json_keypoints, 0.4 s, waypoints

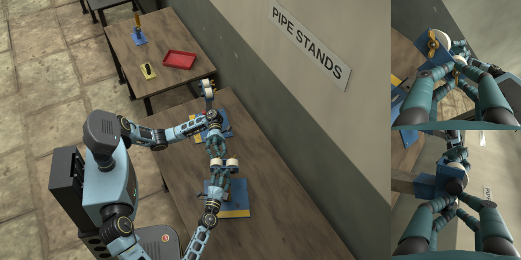R 493 -1 1069, 44 89 11, -29 3 96, 0, tips 16 -6 130, 19 10 131, -19 7 130, -19 -7 130. L 480 92 1059, -12 -99 -1, -62 7 78, 0, tips 19 5 130, 19 -9 131, -19 -5 129, -19 8 130. Base. Camera 375 -831 2375, 2 64 -77, 99 -13 -8
{"right": {"points": [439.9, -107.6, 1056.6, 495.5, -0.8, 1059.6, 489.8, -0.2, 1078.8], "thumb": [16.2, -6.1, 129.7], "index": [18.6, 9.9, 130.8], "middle": [-18.6, 7.3, 130.1], "ring": [-18.6, -6.7, 129.6]}, "left": {"points": [494.1, 211.4, 1059.6, 473.4, 92.9, 1066.5, 485.8, 91.6, 1050.8], "thumb": [18.6, 4.6, 129.9], "index": [18.6, -8.7, 131.4], "middle": [-18.6, -5.2, 129.1], "ring": [-18.6, 8.1, 129.9]}, "base": [0.0, 0.0, 0.000]}

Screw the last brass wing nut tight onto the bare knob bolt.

{"right": {"points": [435.0, -104.7, 1052.8, 490.3, 2.3, 1055.0, 484.7, 2.9, 1074.2], "thumb": [18.3, -8.4, 129.8], "index": [18.6, 8.2, 130.0], "middle": [-18.6, 7.1, 130.0], "ring": [-18.6, -8.2, 130.0]}, "left": {"points": [494.4, 211.4, 1059.9, 476.3, 92.6, 1067.8, 489.1, 91.3, 1052.3], "thumb": [18.4, -22.8, 110.5], "index": [18.6, 33.1, 96.2], "middle": [-18.6, 31.6, 97.9], "ring": [-18.6, -31.0, 97.9]}, "base": [-0.4, 0.0, 0.001]}
